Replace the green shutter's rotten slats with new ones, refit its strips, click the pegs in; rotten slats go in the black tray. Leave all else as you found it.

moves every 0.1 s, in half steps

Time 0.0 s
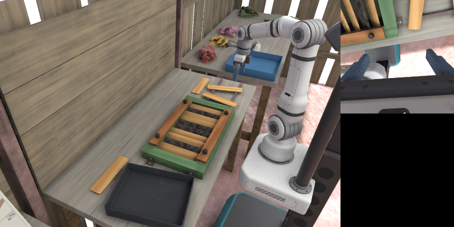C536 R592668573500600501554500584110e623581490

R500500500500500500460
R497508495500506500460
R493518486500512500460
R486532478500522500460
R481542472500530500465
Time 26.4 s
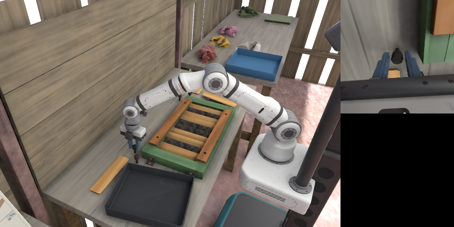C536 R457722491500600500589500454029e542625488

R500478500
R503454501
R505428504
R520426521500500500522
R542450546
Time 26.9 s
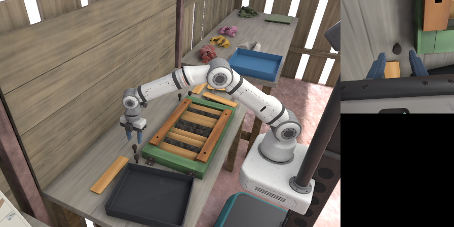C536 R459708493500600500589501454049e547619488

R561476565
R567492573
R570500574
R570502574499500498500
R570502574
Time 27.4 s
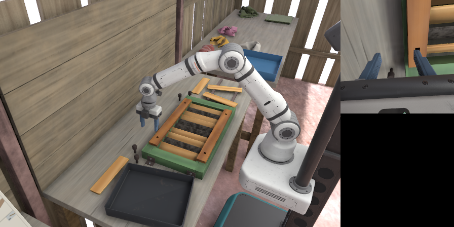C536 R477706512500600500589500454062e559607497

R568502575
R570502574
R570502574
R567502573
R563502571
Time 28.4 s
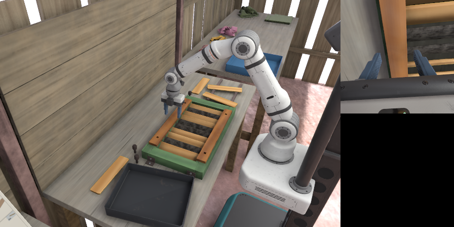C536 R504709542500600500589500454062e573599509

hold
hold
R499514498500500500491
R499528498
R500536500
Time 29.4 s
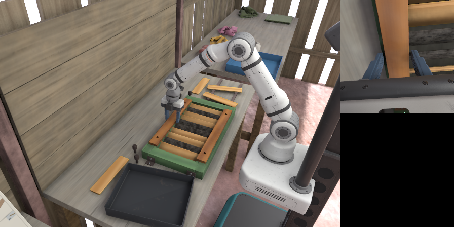C536 R504717542500600500589500454053e570602510

R500498500
hold
hold
hold
hold
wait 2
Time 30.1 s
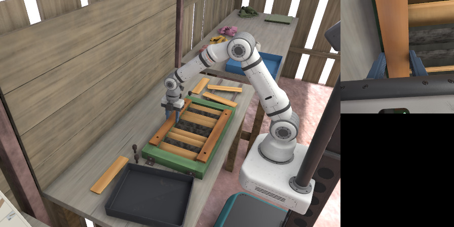C536 R504717541500600500589500454043e570602510

R500486500
R495474503
R473466514
R450468526
R431486536
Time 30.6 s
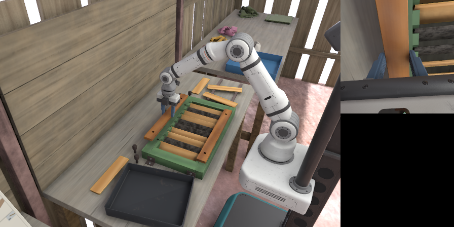C536 R496710545500600500589500454043e569603511

R424508537
R444544527
R470570516
R489570505
R496556502
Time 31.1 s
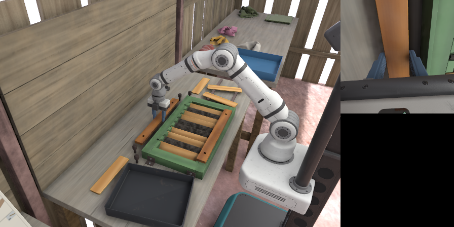C536 R486724551500600500589500454043e557616517

R500538500
R502524499
R502510499
hold
hold
R502504499500500500510
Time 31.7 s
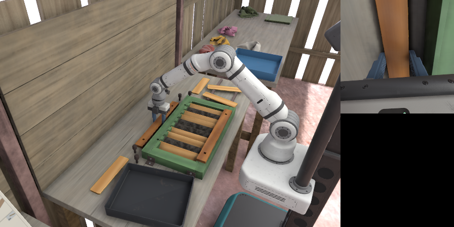C536 R486728551500600500589500454043e555618518

R502504499500500500509
hold
hold
hold
hold
R500490500
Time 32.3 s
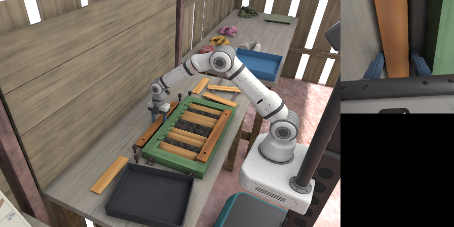C536 R486729551500600500589500454052e555618518

R500474500
R500450500
R500422500
R516412492500500500510
R543420478
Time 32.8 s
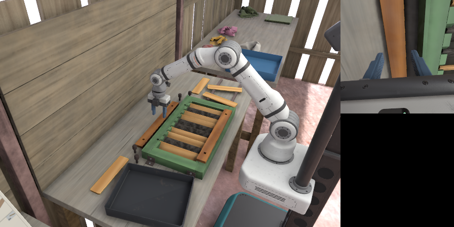C536 R487714550500600500589500454052e561611515

R570446466
R588476457
R594494451
R596500451
R596500451
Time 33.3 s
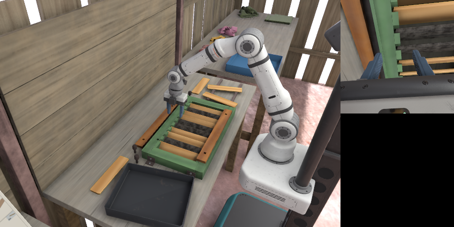C536 R510707538500600500589500454062e579595506

R597498452
R597498452
R596498451
R596500451
R597500452
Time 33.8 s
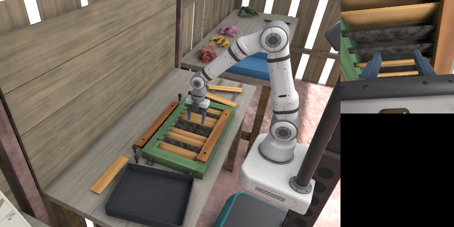C536 R536707525499600500589501454062e598586497

R597498452
R592498452
R576504461
R550512474
R525512487
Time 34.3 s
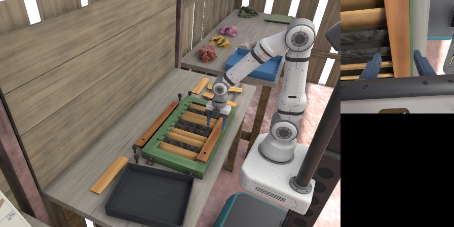C536 R557708514500600500589501454062e615582489

R507506496
hold
hold
R500500500
R500502500500500500492
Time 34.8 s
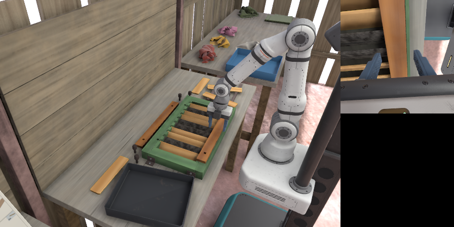C536 R558709514500600500589500454062e615582489

R500516500
R498530501
R498536501
R498534501
R500522500
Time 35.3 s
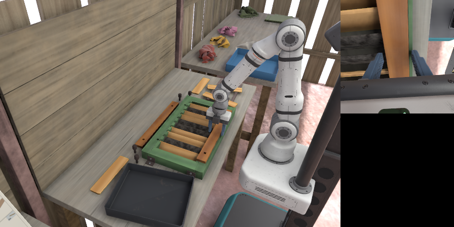C536 R558717514500600500589500454054e608583492

hold
hold
R500498500500500500475
hold
hold
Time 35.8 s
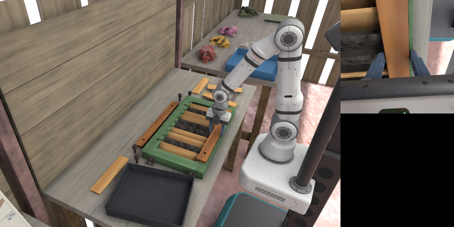C536 R558717514500600500589500454044e607583492

hold
hold
hold
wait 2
R498484501
R493470504
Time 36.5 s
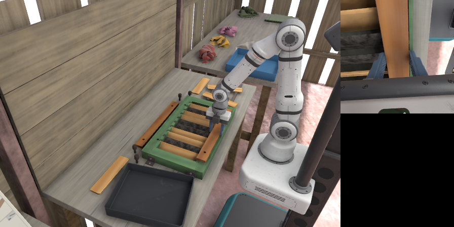C536 R558715514500600500589500454043e608583492

R466466517
R434470534
R413484545
R408494548
R406500549
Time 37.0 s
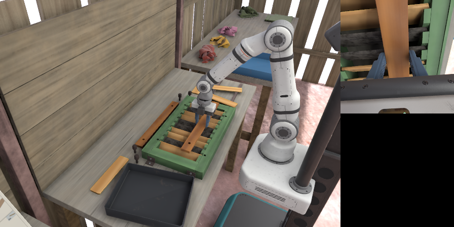C536 R538710524500600500589499454043e599585496

R403500548
R405500547
R406500549
R406500549
R405500547
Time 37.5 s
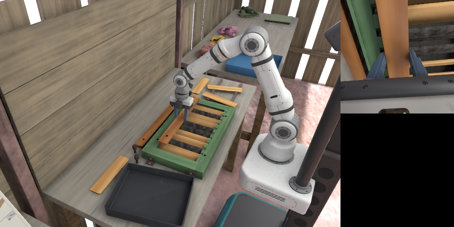C536 R512710537501600500589499454043e580594505

R405498547
R404498549
R404500549
R405500547
R405500547
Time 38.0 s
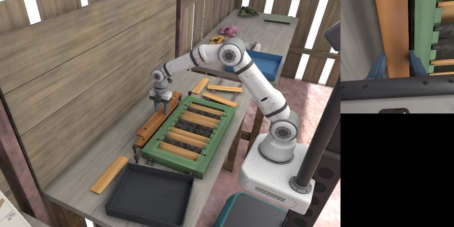C536 R486710550501600500589499454043e563609514

R408504548
R424530539
R445558528
R470572516
R491568505
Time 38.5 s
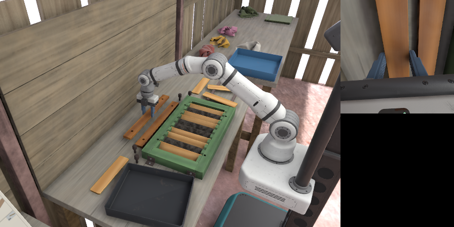C536 R471723558500600500589499454043e548628521

R502548499
R502528499
R500512500
hold
hold
R500506500500500500510
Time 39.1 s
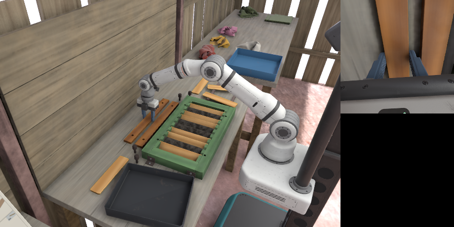C536 R471728558500600500589500454043e547631522

R500506500500500500509
hold
hold
R502488499
R502472499
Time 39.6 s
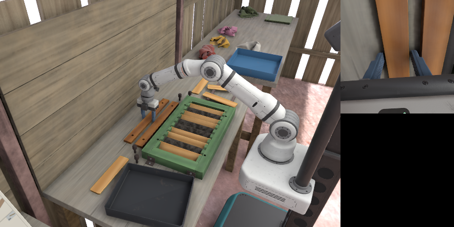C536 R471728558500600500589500454052e547631522

R500446500
R500416500
R514408502498492505467
R534426505497480511500
R551456507494472514500
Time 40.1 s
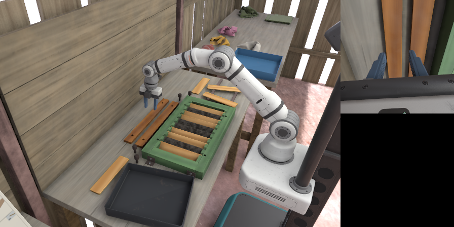C536 R476708559495600498593504463039e555620520

R556482507493468517500
R558496508494466519500
R558498508494466519500
R560500507493468517500
R560500507493468517500
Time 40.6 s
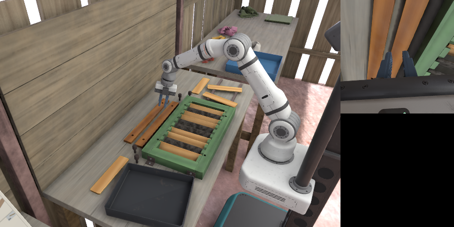C536 R492707561480597488598520492019e569607521

R560500507495466516500
R559498506495464516500
R559500506493466517500
R560500507494466519500
R560500507494466519500
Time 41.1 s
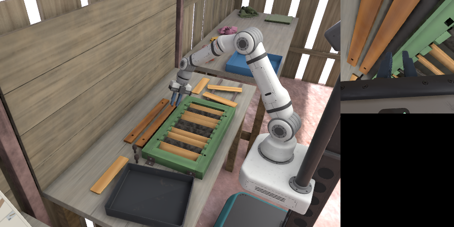C536 R508707563469592476591536522019e581601525

R559498506493466517500
R559498506493466517500
R561498505493466517500
R562498506494464519500
R562500506494464519500
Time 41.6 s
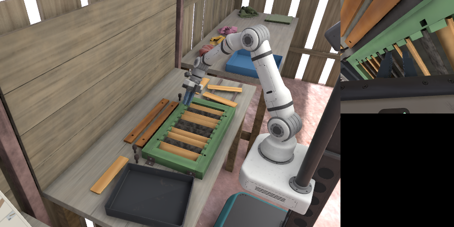C536 R524707565464584460572552546019e589600530

R562500506493466517500
R563500504493466517500
R564500505493466517500
R564498505493466517500
R564508505495468516500
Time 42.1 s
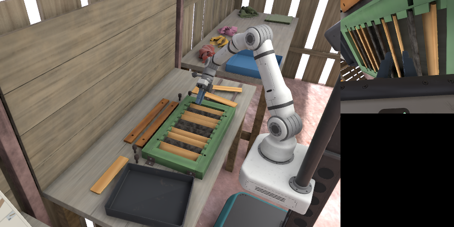C536 R541707566466576444545565561019e595602537

R564526505497472515500
R553538507497480511500
R532540506
R515530503
R506514499
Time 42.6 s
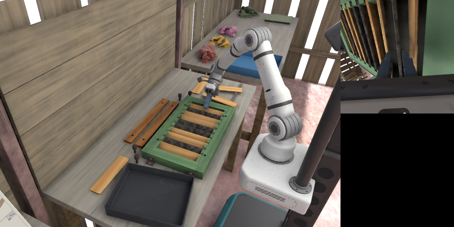C536 R551716567468572439533569564019e597607545

hold
hold
hold
R495506496
R495512489
R492520484
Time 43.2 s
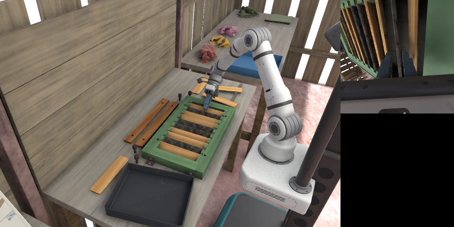C536 R551717566469573439533569564019e596607545

R490524480
R491522482
R493516486
hold
R499502498
